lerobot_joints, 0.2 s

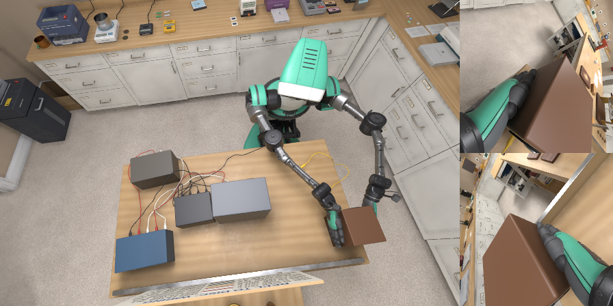R joints 114 -6 -77 25 82 -42 108, 836 103 129, 37 89 -25, 70 -45 -55, 30, tips 54 104 75, 27 144 96, 4 154 101, -17 146 95, -40 124 83. L joints 118 31 -92 57 101 -40 103, 826 114 124, 39 -88 -27, -69 -47 55, 30, tips 55 -104 74, 27 -144 96, 5 -154 101, -17 -146 96, -39 -123 85. Torso joints 105. Base. Camera 870 -391 1110, -43 0 -90, 10 99 -5
{"right_j1.pos": 113.8, "right_j2.pos": -5.7, "right_j3.pos": -77.1, "right_j4.pos": 25.0, "right_j5.pos": 82.2, "right_j6.pos": -42.0, "right_j7.pos": 108.2, "right_grip.pos": 31, "right_thumb_x.pos": 53.9, "right_thumb_y.pos": 104.3, "right_thumb_z.pos": 74.6, "right_index_x.pos": 26.7, "right_index_y.pos": 144.2, "right_index_z.pos": 96.2, "right_middle_x.pos": 4.3, "right_middle_y.pos": 154.4, "right_middle_z.pos": 101.0, "right_ring_x.pos": -17.5, "right_ring_y.pos": 145.9, "right_ring_z.pos": 95.0, "right_little_x.pos": -39.9, "right_little_y.pos": 123.5, "right_little_z.pos": 83.4, "left_j1.pos": 118.0, "left_j2.pos": 31.5, "left_j3.pos": -92.0, "left_j4.pos": 56.9, "left_j5.pos": 100.7, "left_j6.pos": -40.0, "left_j7.pos": 102.7, "left_grip.pos": 31, "left_thumb_x.pos": 54.8, "left_thumb_y.pos": -104.2, "left_thumb_z.pos": 74.2, "left_index_x.pos": 27.2, "left_index_y.pos": -144.2, "left_index_z.pos": 96.2, "left_middle_x.pos": 4.7, "left_middle_y.pos": -154.3, "left_middle_z.pos": 100.9, "left_ring_x.pos": -17.2, "left_ring_y.pos": -145.6, "left_ring_z.pos": 96.3, "left_little_x.pos": -39.4, "left_little_y.pos": -123.1, "left_little_z.pos": 85.2, "t1.pos": 105.4, "forward.pos": 0.0, "left.pos": 0.0, "turn_left.pos": 0.0}

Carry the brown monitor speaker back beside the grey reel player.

{"right_j1.pos": 114.6, "right_j2.pos": -9.1, "right_j3.pos": -75.9, "right_j4.pos": 21.1, "right_j5.pos": 83.6, "right_j6.pos": -42.7, "right_j7.pos": 104.6, "right_grip.pos": 32, "right_thumb_x.pos": 57.3, "right_thumb_y.pos": 102.5, "right_thumb_z.pos": 75.2, "right_index_x.pos": 26.7, "right_index_y.pos": 144.1, "right_index_z.pos": 95.4, "right_middle_x.pos": 4.5, "right_middle_y.pos": 152.8, "right_middle_z.pos": 102.8, "right_ring_x.pos": -17.4, "right_ring_y.pos": 142.7, "right_ring_z.pos": 96.7, "right_little_x.pos": -39.9, "right_little_y.pos": 121.3, "right_little_z.pos": 86.7, "left_j1.pos": 117.5, "left_j2.pos": 29.3, "left_j3.pos": -90.5, "left_j4.pos": 55.5, "left_j5.pos": 102.7, "left_j6.pos": -40.8, "left_j7.pos": 99.8, "left_grip.pos": 16, "left_thumb_x.pos": 55.2, "left_thumb_y.pos": -103.1, "left_thumb_z.pos": 76.8, "left_index_x.pos": 27.1, "left_index_y.pos": -138.4, "left_index_z.pos": 102.1, "left_middle_x.pos": 4.7, "left_middle_y.pos": -147.8, "left_middle_z.pos": 107.4, "left_ring_x.pos": -17.4, "left_ring_y.pos": -141.1, "left_ring_z.pos": 101.5, "left_little_x.pos": -39.1, "left_little_y.pos": -121.0, "left_little_z.pos": 87.7, "t1.pos": 105.5, "forward.pos": 0.1, "left.pos": 0.1, "turn_left.pos": 0.0}
